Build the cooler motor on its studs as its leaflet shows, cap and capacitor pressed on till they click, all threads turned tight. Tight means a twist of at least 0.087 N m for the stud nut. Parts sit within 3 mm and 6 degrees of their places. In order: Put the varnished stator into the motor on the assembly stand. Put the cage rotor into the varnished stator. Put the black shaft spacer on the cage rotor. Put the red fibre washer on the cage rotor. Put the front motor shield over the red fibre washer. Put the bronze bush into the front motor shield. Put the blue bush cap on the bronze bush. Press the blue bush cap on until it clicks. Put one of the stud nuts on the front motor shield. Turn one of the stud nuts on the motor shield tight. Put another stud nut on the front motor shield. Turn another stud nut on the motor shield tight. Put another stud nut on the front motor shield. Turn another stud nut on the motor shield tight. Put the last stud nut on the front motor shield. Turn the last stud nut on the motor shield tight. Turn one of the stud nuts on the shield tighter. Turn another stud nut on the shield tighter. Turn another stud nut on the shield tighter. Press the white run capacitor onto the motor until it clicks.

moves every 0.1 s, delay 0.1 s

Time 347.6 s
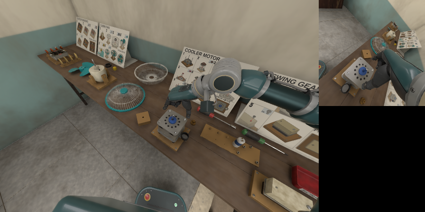C550 R519587317500600502410499543061t516494624i516596626m506543574r490540566l479539560e612549268

R544500480517485498500t499512487e528504441
R548505479515484497500t500511484i499495490
R548507480510484495500t501510488i500489482
R546509482504484492500t502512494i501490484
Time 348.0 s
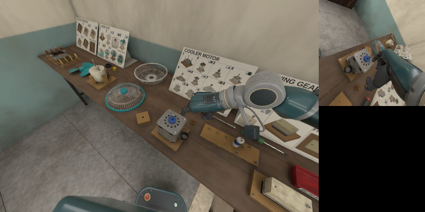C550 R539587310500597526402494521035t516514610i515585621m506544574r490540566l479539560e622552246

R546511483500484491500t501510498i501491491
R546514483498485490500t501508499i501490498
R546518483497485490500t500506500i501489500
R544521484495486490500t499497499i500499499m500500499
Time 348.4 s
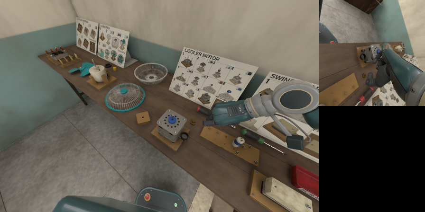C550 R559593302506596527400507498017t517525606i517571608m506544574r490540566l479539560e625553229

R542524484494486491500t499493500i500499500m501500500
R540529485494487492500t500499500i500498500m500500501
R538533486494489493500m500500501
R534537488496490494500t501504500
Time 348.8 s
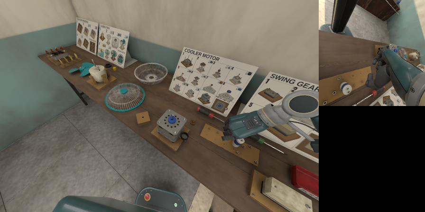C550 R577604295512597522404517478018t516523607i517568608m506543575r490540566l479539560e626553221

R530540489497492496500t501504500
R524536490498494498500t500501499i500498499m500500499
R518528492499495498500t500499500i500499500
R511518495t500499500i500499500
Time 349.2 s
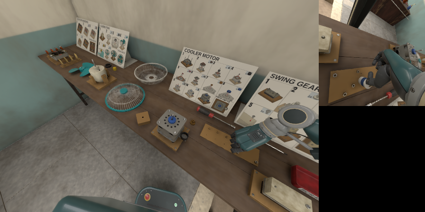C550 R590620291514597519408520466013t517526606i517566608m506543574r490540566l479539560e625555218

R506511497500499499500t500502499i500497499m500500499r500500499l500500499
R502505498500499500500t500503500i500500499m500500501r500499500l501500500
Ri500498499m500501500r500500499
R499499499i500501501m500500501r500500501
